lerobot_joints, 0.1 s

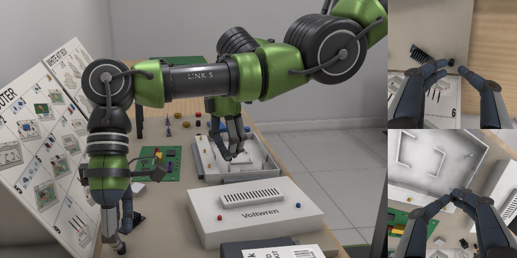R joints -39 20 87 -32 -110 -91, 487 73 75, -9 15 -98, -48 86 17, 3, tips 0 -11 145, 12 8 146, -12 9 147. L joints 4 44 44 -34 -84 -97, 716 314 60, -2 -10 -99, 9 99 -10, 19, tips 0 19 145, 12 -17 147, -12 -17 147. Torso joints 595. Base. Camera 643 804 435, -10 -92 -38, -99 11 -1
{"right_j1.pos": -39.3, "right_j2.pos": 20.5, "right_j3.pos": 87.4, "right_j4.pos": -31.7, "right_j5.pos": -110.4, "right_j6.pos": -90.6, "right_grip.pos": 2, "right_thumb_x.pos": 0.0, "right_thumb_y.pos": -11.5, "right_thumb_z.pos": 144.8, "right_index_x.pos": 11.5, "right_index_y.pos": 8.2, "right_index_z.pos": 146.0, "right_middle_x.pos": -11.5, "right_middle_y.pos": 8.8, "right_middle_z.pos": 146.6, "left_j1.pos": 4.1, "left_j2.pos": 44.4, "left_j3.pos": 44.5, "left_j4.pos": -33.9, "left_j5.pos": -83.8, "left_j6.pos": -97.4, "left_grip.pos": 15, "left_thumb_x.pos": 0.0, "left_thumb_y.pos": 18.9, "left_thumb_z.pos": 144.9, "left_index_x.pos": 11.5, "left_index_y.pos": -17.4, "left_index_z.pos": 146.5, "left_middle_x.pos": -11.5, "left_middle_y.pos": -17.4, "left_middle_z.pos": 146.5, "t1.pos": 595.0, "forward.pos": 0.0, "left.pos": 0.0, "turn_left.pos": 0.0}

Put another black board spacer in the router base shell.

{"right_j1.pos": -39.5, "right_j2.pos": 20.1, "right_j3.pos": 87.7, "right_j4.pos": -31.8, "right_j5.pos": -110.1, "right_j6.pos": -90.3, "right_grip.pos": 0, "right_thumb_x.pos": 0.0, "right_thumb_y.pos": -4.2, "right_thumb_z.pos": 141.9, "right_index_x.pos": 11.5, "right_index_y.pos": 3.3, "right_index_z.pos": 144.1, "right_middle_x.pos": -11.5, "right_middle_y.pos": 3.4, "right_middle_z.pos": 144.5, "left_j1.pos": 4.0, "left_j2.pos": 44.5, "left_j3.pos": 43.8, "left_j4.pos": -33.9, "left_j5.pos": -83.4, "left_j6.pos": -97.0, "left_grip.pos": 15, "left_thumb_x.pos": 0.0, "left_thumb_y.pos": 19.2, "left_thumb_z.pos": 145.0, "left_index_x.pos": 11.5, "left_index_y.pos": -17.2, "left_index_z.pos": 146.2, "left_middle_x.pos": -11.5, "left_middle_y.pos": -17.2, "left_middle_z.pos": 146.2, "t1.pos": 595.0, "forward.pos": 0.2, "left.pos": -0.2, "turn_left.pos": 0.0}
